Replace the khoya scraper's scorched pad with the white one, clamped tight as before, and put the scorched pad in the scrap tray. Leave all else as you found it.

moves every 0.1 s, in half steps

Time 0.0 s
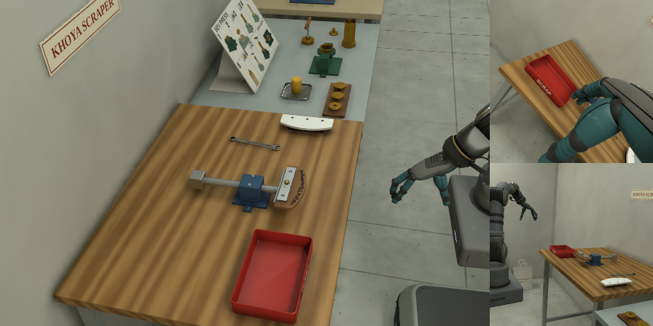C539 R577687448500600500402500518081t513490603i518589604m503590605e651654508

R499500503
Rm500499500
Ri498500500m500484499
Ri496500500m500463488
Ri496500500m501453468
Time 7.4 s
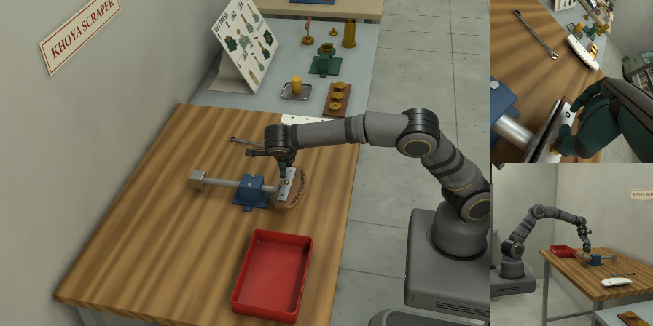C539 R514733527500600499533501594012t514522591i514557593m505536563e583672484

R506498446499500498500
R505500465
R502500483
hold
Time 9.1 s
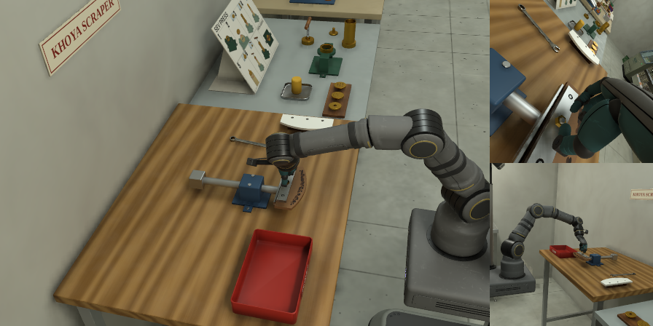C539 R514734521500600499533500594012t515522590i515556592m505536563e584672482

R499510507
R500512504
R499512503
R501512502
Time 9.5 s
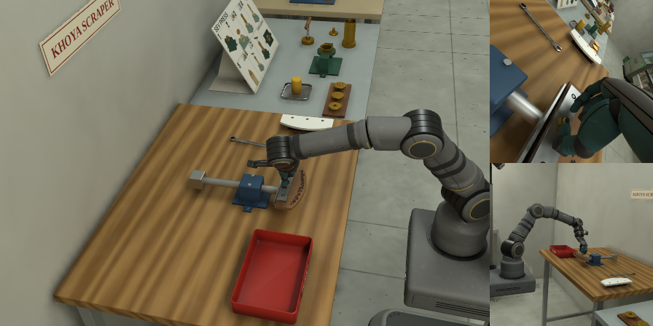C539 R514736522500600500533500595012t515522590i515556592m505536563e584672482

R500510500
R501508502
R500506500
R499506503
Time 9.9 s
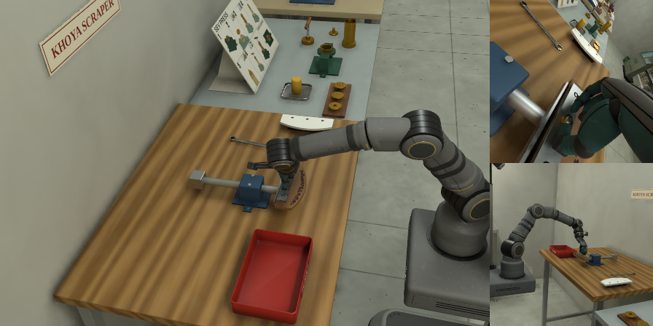C539 R514738522500600500533500595012t515522590i515556591m505536563e583672482

R498506501
R501500502
hold
hold
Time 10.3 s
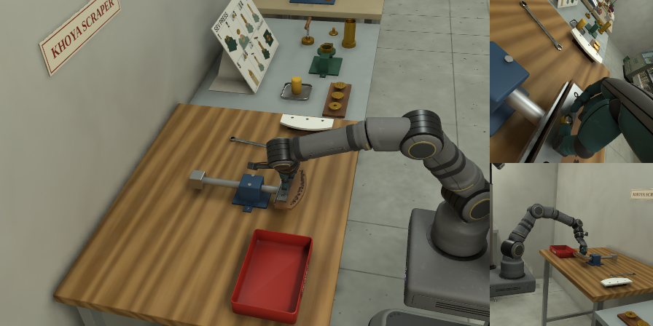C539 R515738522500600500533500595012t515522590i515556591m505536563e583672482

hold
Ri499501501
R498500501
Ri500499501
Rt500504500i500495500
Ri501495500
Rt500503500i501495500
R501500502t500498500i501495500
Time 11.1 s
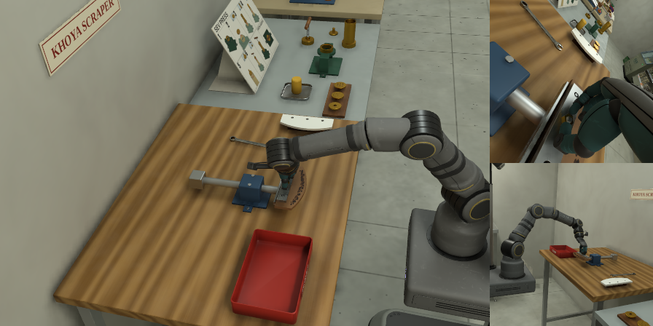C539 R514738521500600500533500595008t514524590i515552591m505536563e583672482

Ri500495500
Ri500495500
Ri500495500
Ri501495500
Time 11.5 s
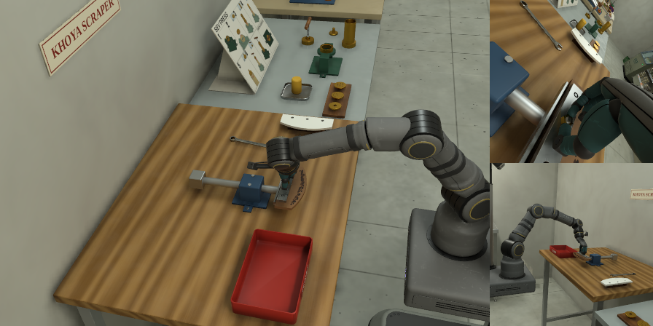C539 R514738522500600500533500595007t514522590i515547592m505536563e583672482

Rt500503499i500498498m500500499
Rt500508497i501495496m500500497
Rt501511496i502491494
Rm500500497
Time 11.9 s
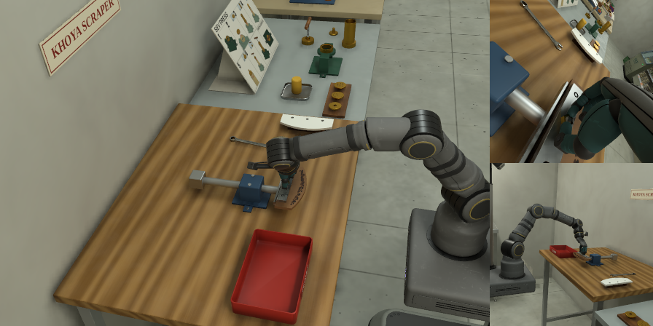C539 R514738521500600500533500595004t515525590i516546592m505536560e583672482

R499500503500484500500t501510496i502489494m500500497
R498500505500464500500
R498498505500438500500i502488493m500500497
R497498506500416500500
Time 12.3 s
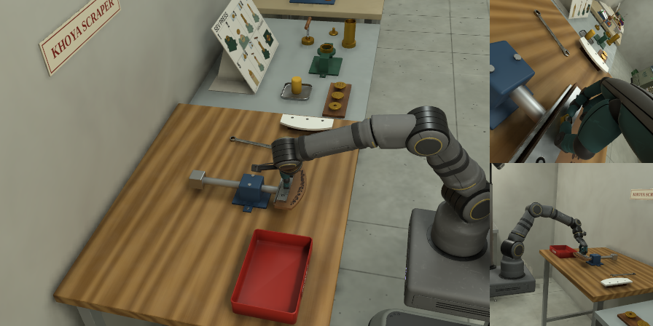C539 R514738522500600500516500599004t515525591i517546592m505537557e587669483

R497498506500396500500
R496498505500382500500t501510495m500500498
R497498504498376501500
R498500501498376501500
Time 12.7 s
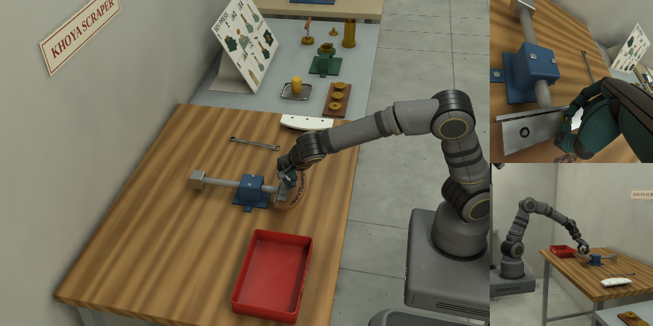C539 R514738522500600500452501587004t515525591i517546592m505537555e601662487

R498500501498386501500m500501498
R498500501501398502500
R498500501501408502500
R501500502500410500500e504502535
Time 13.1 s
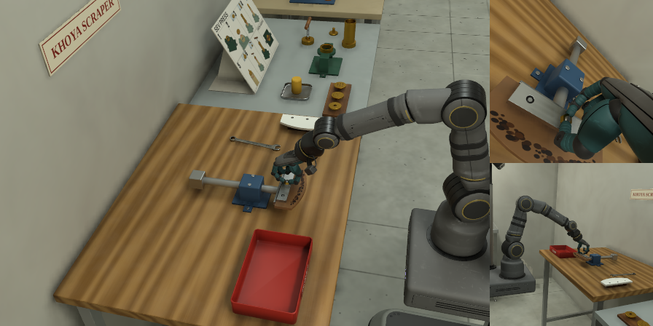C539 R513738522500600500409500541004t515526591i517546592m505538553e607661492

R501500502500408500500
R501498502500404500500
R500498500498392501500e472516560
R500498500497380502500
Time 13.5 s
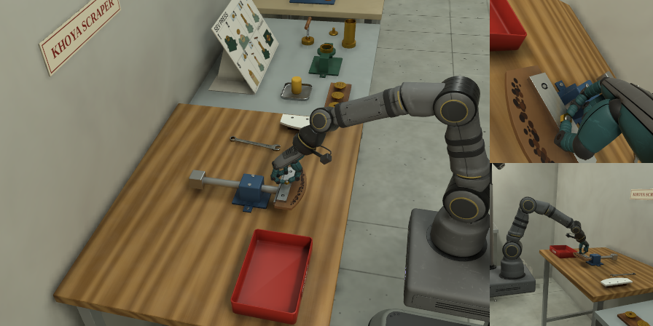C539 R513738522501600501401501486004t515526590i517547593m505538553e605662499

R502498499497372502500
R502498499497368502500
R503498498498368501500
R504498500498368501500
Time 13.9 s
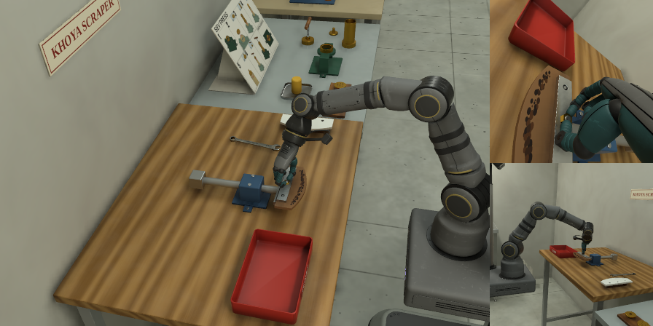C539 R512737521500600501431500427004t515526590i517547593m505538553e595670512

R505498502498368501500
R505498502498374501500
R505500504499410498500
R505500504499452498500
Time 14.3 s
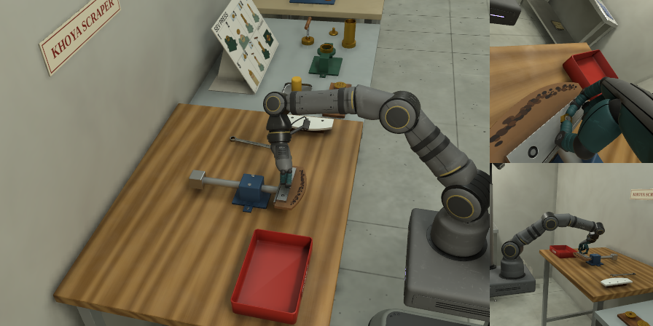C539 R513737520499600500507500400004t515526590i517547593m505538553e581683519

hold
hold
hold
R502498508500504500500t501504498i501493495
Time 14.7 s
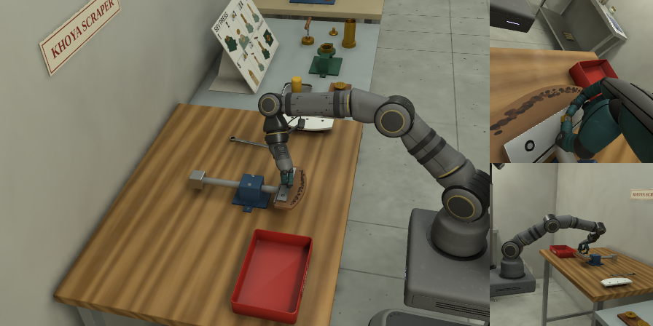C539 R513737520500600500514500401004t514526590i517547593m505538553e579685519

R502496508500512500500t500501500i500499500
R502496508500536500500t500499500i500501500
R501496506499578498500t500497501i500501500
R501496506499614498500t500496500i500501499
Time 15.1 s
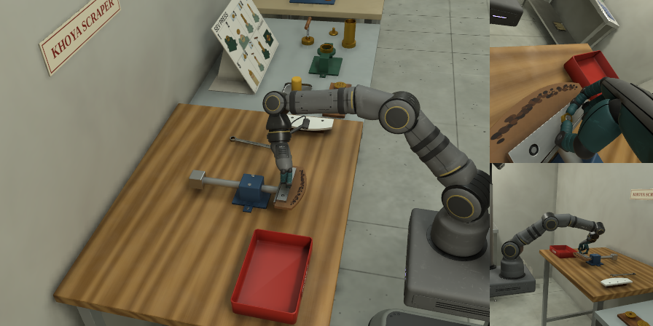C539 R513737521499600500496500400005t515526590i517550594m505538553e583681519

R501496506497636499500t500496500i500501499
R501496506498644501500t499495500i499508498m500499503
R500498504498646501500t500498501i498507498m500500505
R503498505500640500500t500501500i498505498m500500505
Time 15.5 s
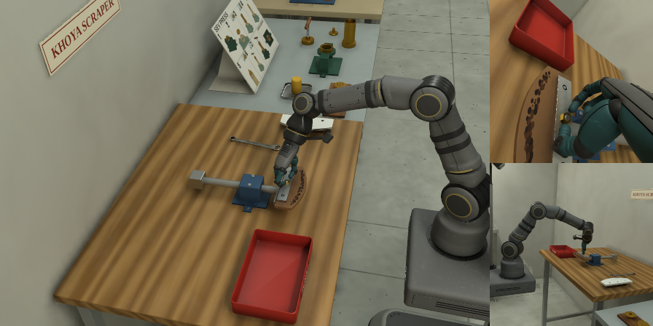C539 R513737521500600500431500428012t514521590i516555592m505537554e599667509

R502500503500632500500i498500499m500500505
R502500503500622500500t500501500m500500504
R501500502500610500500m500500504
R500498500501596502500
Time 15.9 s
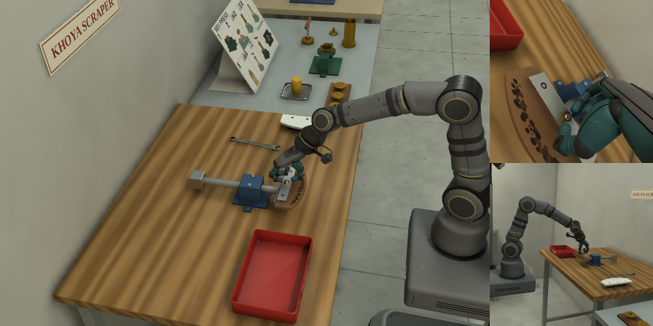C539 R514737522501600500400501506012t514523590i514557591m505537561e607661497

R500498500501588502500
R500498500500590500500
R498498501500594500500
R499496503501600502500
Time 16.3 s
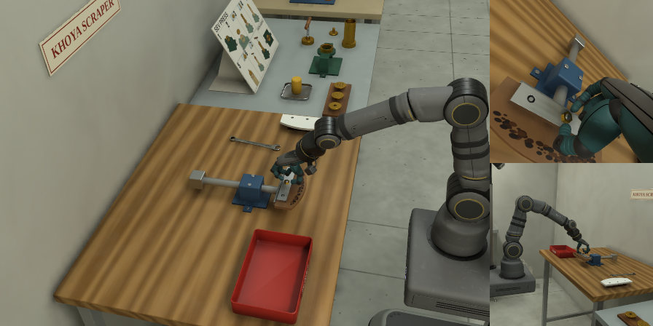C539 R514737521501600499417502556012t514523591i514557591m505537562e608660493

R499498503501612502500
R499498503503626501500
R499500503502638499500
R500500500502642499500
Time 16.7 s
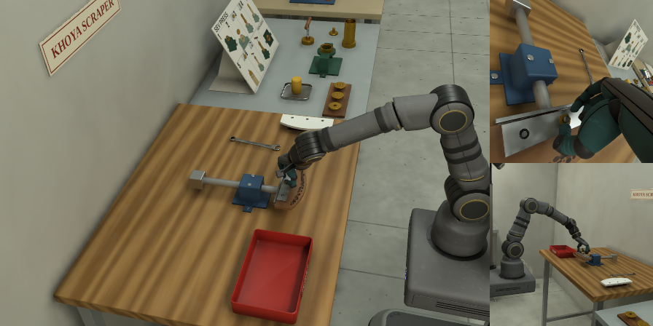C539 R514737522500600499474501596012t514523591i514557591m505537562e597664491

R502502499500644500500
R501502497500642500500
R501504497500630500500
R501506497501610497500
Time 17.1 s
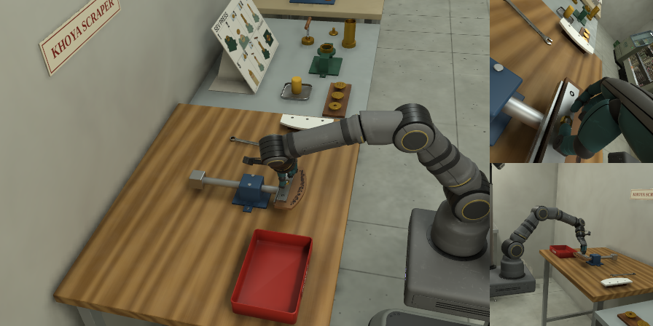C539 R514737521499600499555501584012t514523591i514557591m505537562e579675490

R502504499501574497500
hold
hold
hold
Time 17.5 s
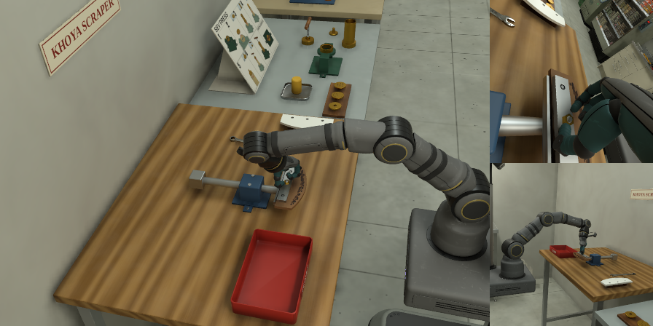C539 R514737521500600500579500562012t514523591i514557591m505537562e572682492

Rt500501500i500499501
Rt500504500i500496501
Ri500495500
Ri501494500
Rt500499500i501494500
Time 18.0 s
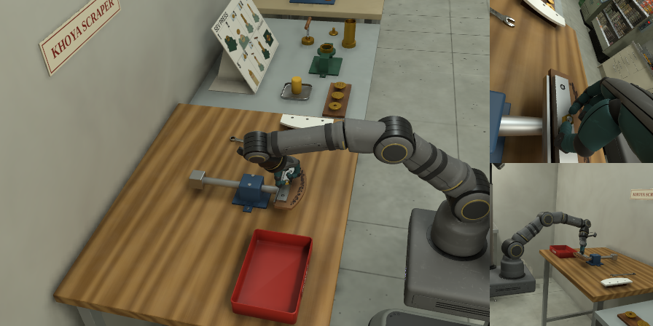C539 R514737521500600500579500562007t514526591i515552592m505537562e572682492

Rt500497500i501495500
Ri500494500
Rt500501499i500498499
Rt501504498i501497497m500500499
Rt501507498i501495496m500500497
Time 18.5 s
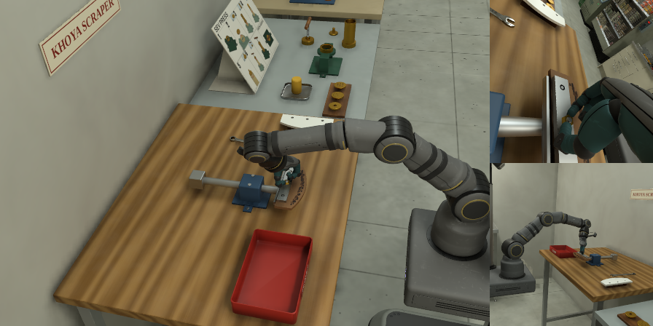C539 R514737521500600500578500562005t514525590i515548592m505537562e572682492

R500500500500498500500t501506498i501494496
R499500503498464501500t500506498i501493496m500500497
R500500504498418501500m500500497
R501498506500380500500
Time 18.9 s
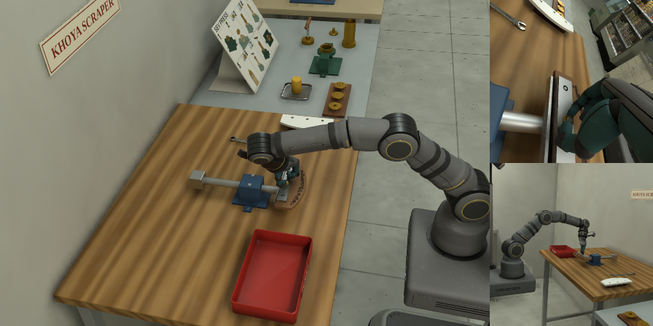C539 R514737521500600499566501575004t514526590i515548592m505537558e576678491

R500498504501364502500t501506498m500500497
R500498504501360502500
R500500504500360500500
R500500504500360500500m500500498
